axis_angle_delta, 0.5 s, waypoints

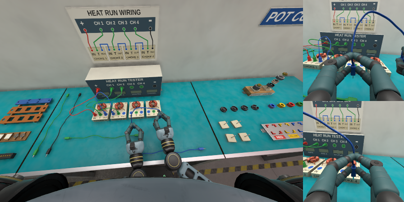R 396 -48 140, 98 18 -1, 18 -98 6, 0, tips 19 -2 130, 19 7 132, -19 11 130, -19 -11 130. L 340 94 125, 98 18 4, 18 -98 4, 0, tips 19 2 130, 19 -6 132, -19 -11 131, -19 10 131. Base. Head 0 53. Camera 125 0 630, 61 0 -80, 0 -100 0

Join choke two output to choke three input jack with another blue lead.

right position: -0.1 0.0 0.0; thumb: 0.0 3.6 -3.3; index: 0.0 -4.9 -5.8; middle: 0.0 -4.7 -4.9; ring: 0.0 4.8 -5.0
left position: -0.1 0.0 0.0; thumb: 0.0 -3.6 -3.2; index: 0.0 4.9 -5.7; middle: 0.0 4.9 -5.0; ring: 0.0 -4.9 -5.1
base: -1.0 0.4 5.0
head: -0.1 0.0
